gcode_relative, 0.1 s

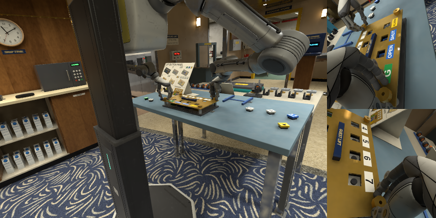R 499 -118 913, -1 -1 -100, 50 86 -1, 15, tips 16 34 134, 26 65 135, 5 66 135, -11 47 60. L 338 174 915, -1 0 -100, -51 86 0, 31, tips 15 -27 134, 26 -74 135, 7 -74 135, -11 -43 71. Base. Camera -352 -622 1196, 61 72 -33, 74 -66 -9

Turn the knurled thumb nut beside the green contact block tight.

T1 G91 G1 X0.4 Y-0.2 Z0.6 A-0.1 B-0.1 C-12.8 S0.0
T2 G91 G1 X0.0 Y0.0 Z0.0 A-0.1 B-0.1 C12.9 S30.4
